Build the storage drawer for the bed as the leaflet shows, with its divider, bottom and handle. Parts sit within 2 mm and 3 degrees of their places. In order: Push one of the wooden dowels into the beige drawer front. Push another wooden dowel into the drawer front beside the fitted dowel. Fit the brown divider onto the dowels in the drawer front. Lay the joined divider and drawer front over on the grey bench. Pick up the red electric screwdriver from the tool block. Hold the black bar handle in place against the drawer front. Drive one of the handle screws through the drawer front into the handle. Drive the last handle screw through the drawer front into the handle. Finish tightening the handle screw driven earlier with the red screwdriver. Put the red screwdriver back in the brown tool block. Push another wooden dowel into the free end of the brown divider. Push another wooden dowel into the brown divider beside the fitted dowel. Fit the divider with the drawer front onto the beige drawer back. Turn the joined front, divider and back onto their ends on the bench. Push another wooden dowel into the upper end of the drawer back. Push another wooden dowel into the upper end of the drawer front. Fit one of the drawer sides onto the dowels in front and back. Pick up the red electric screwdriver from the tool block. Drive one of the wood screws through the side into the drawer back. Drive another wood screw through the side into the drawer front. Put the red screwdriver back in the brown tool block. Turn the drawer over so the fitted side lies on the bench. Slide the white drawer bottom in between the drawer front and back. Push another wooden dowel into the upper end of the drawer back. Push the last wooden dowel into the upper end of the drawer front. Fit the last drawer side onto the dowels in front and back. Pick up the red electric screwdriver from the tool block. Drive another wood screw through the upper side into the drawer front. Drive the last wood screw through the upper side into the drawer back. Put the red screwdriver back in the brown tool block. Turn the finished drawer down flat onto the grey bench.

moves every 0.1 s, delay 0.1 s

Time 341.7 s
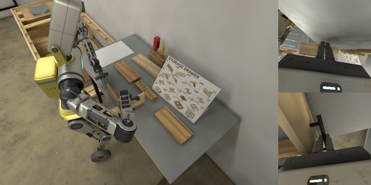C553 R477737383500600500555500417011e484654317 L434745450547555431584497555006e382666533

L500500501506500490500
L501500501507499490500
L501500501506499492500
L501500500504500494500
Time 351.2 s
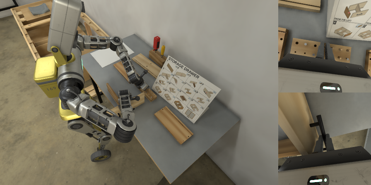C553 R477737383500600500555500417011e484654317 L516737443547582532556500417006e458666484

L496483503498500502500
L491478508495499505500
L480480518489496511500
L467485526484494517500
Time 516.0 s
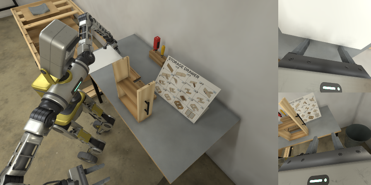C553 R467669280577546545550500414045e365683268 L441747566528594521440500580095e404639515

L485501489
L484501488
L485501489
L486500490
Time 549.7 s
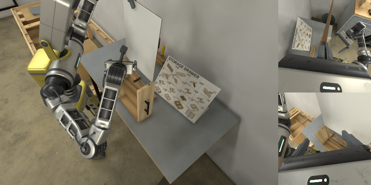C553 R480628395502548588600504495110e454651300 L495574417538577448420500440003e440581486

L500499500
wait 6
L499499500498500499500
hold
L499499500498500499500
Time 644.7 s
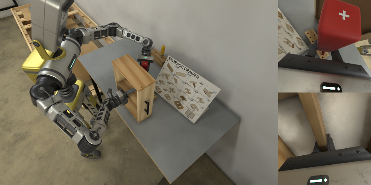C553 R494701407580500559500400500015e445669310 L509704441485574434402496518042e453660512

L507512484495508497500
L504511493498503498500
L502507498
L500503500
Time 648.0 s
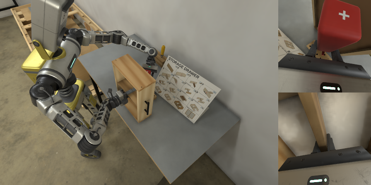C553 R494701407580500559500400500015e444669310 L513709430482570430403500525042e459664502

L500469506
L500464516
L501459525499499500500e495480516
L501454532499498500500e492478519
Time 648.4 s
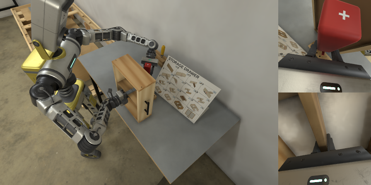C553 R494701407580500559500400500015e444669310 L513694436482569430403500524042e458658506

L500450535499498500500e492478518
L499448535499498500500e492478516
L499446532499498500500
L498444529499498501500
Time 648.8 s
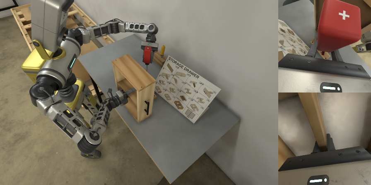C553 R494701407580500559500400500015e444669310 L513672451485569429402501521042e454649513

L497443526499498501500
L496442520500497500500
L496440514500497500500e500474499
L495439504500497500500e503472495
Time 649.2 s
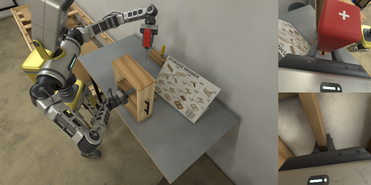C553 R494701407580500559500400500015e444669310 L511647460488568428401500517042e454639515

L493441493499497500500e505473492
L491446479499497500500e506477489
L491452468500496500500e509478485
L490460457500497500500e508479484
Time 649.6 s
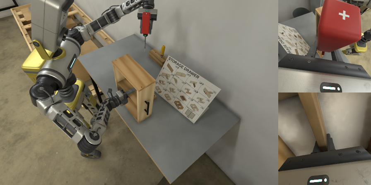C553 R494701407580500559500400500015e444669310 L508624453491568427401500512042e456629510

L490467450500497500500
L489475445500497500500
L490481442500498500500
L490487440500498500500
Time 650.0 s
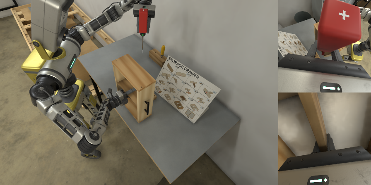C553 R494701407580500559500400500015e445669310 L503613430494569428400500508042e461622501

L491490439500498500500e510486472
L491493439500498500500
L491497440500498499500
L493502444500498499500
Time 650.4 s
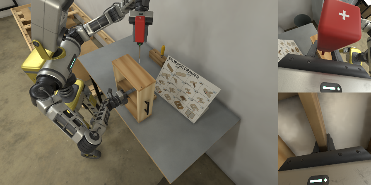C553 R494701407580500559500400500015e445669310 L499610403496570428400500505042e466616487

L495506451500498500500
L499510464e504498480
L501513477
L502510489
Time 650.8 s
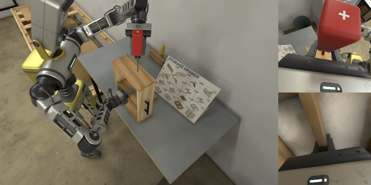C553 R494701407580500559500400500015e445669310 L498614387497570429400500504042e468615478

L502508495
hold
hold
L500499500
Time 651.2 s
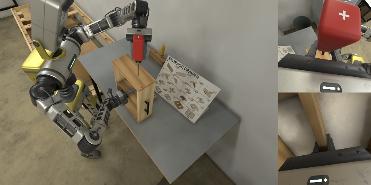C553 R494701407580500559500400500015e444669310 L499617385497570428400500504042e468617477

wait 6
L501499498
L503500494
L505500489
L507500486
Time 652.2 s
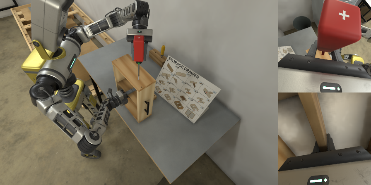C553 R494701407580500559500400500015e445669310 L500617383497570428400500504042e469616474

L507500484
L507501484
L505502487500500499500
L503502491
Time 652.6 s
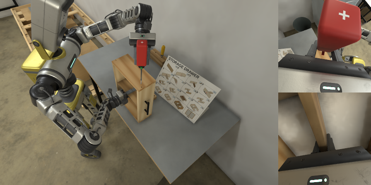C553 R494701407580500559500400500015e445669310 L503617376497570429400500504042e469616467

L501501495
L501501498
hold
hold
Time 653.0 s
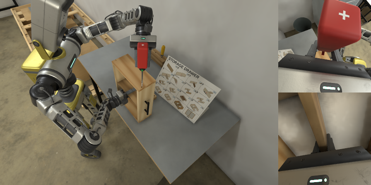C553 R494701407580500559500400500015e444669310 L503618375498570429400501504042e469616466

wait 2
L499500500
hold
L500501499
L500502499
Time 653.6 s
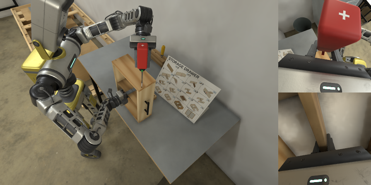C553 R494701407580500559500400500015e444669310 L503619375498570429400501504042e470616466

L500502499
L500501500
hold
hold
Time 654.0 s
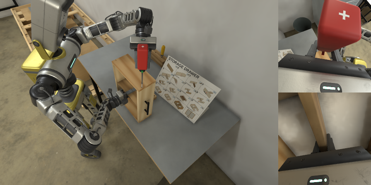C553 R494701407580500559500400500015e444669310 L503620374498570429400500504042e470617466

hold
L499501501
L499502501
L500505500
L501507500
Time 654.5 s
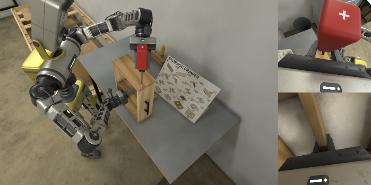C553 R494701407580500559500400500015e444669310 L503621374498570429400501504042e470618467

L500508501
L500508501
L500507500501500500500
L500509500
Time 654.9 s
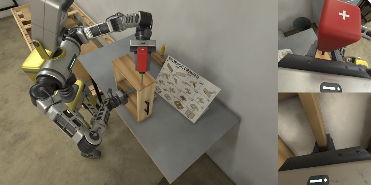C553 R494701407580500559500400500015e444669310 L503623375498570428400501504042e471619468

L500511500502500501500e500500502
L500513500503500501500
L501513500
L501514499
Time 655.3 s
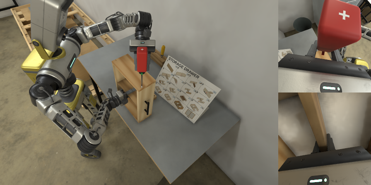C553 R494701407580500559500400500015e445669310 L503624375499569428400501503042e470619469

hold
L501514499
L501514499
L501515499
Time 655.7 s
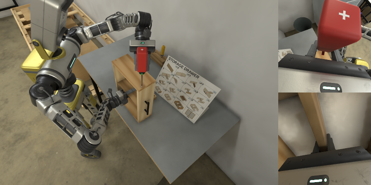C553 R494701407580500559500400500015e445669310 L503624375499569428400501503042e470619469

hold
hold
L501515499
hold
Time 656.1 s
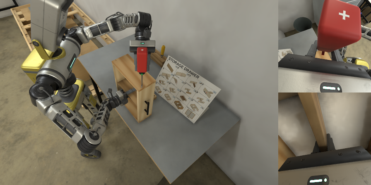C553 R494701407580500559500400500015e445669310 L503624375499569428400501503042e470619469

hold
hold
L500515499
hold
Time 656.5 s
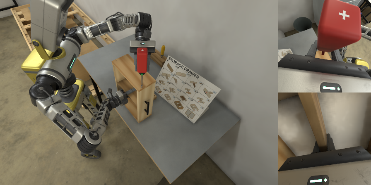C553 R494701407580500559500400500015e445669310 L503625375499569428400501503042e470619469

hold
L501515499
hold
hold
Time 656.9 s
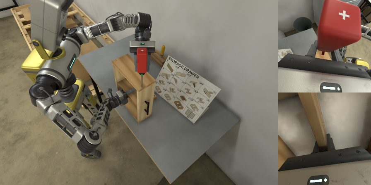C553 R494701407580500559500400500015e445669310 L503625375499569428400501503042e471620470

L500515499
hold
L501515499
L501515499
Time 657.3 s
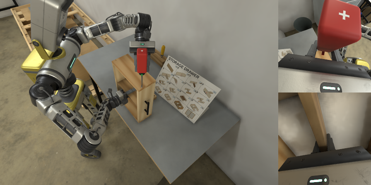C553 R494701407580500559500400500015e445669310 L503625375499569428400501502042e471620470

hold
L500515499
hold
L501515499
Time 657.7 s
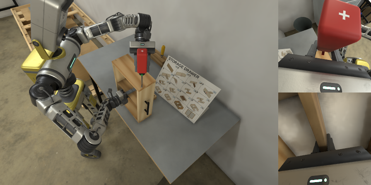C553 R494701407580500559500400500015e445669310 L503626375499569428400501502042e471620470

L501515499
L501516499
hold
hold
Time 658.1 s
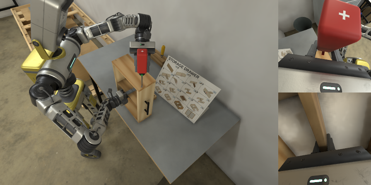C553 R494701407580500559500400500015e445669310 L503626375499569428400501502042e471620470

L500516499
hold
L501516499
L501516499
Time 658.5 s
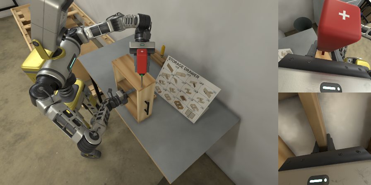C553 R494701407580500559500400500015e445669310 L503626375499569428400501502042e471621470

hold
L500517499
hold
hold
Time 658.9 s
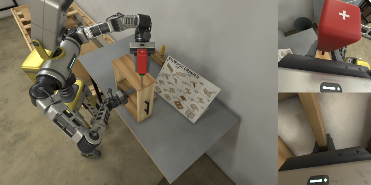C553 R494701407580500559500400500015e445669310 L503626375499569428400501502042e471621470

L501517499
hold
L501517499
hold
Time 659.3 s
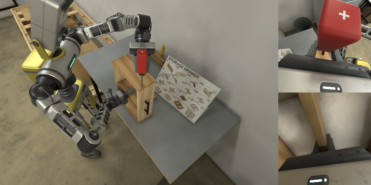C553 R494701407580500559500400500015e445669310 L503627375499569427400501502042e471621470

L500517499
L500518499
hold
hold
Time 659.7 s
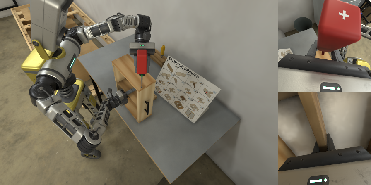C553 R494701407580500559500400500015e445669310 L503627375500569427400501502042e471621471

L501518498
hold
hold
hold
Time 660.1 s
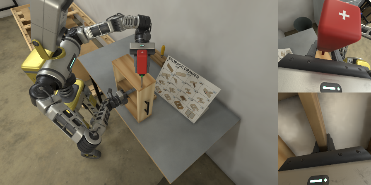C553 R494701407580500559500400500015e444669310 L503627375499569428400501502042e471621471

hold
hold
hold
L500516499504502501500
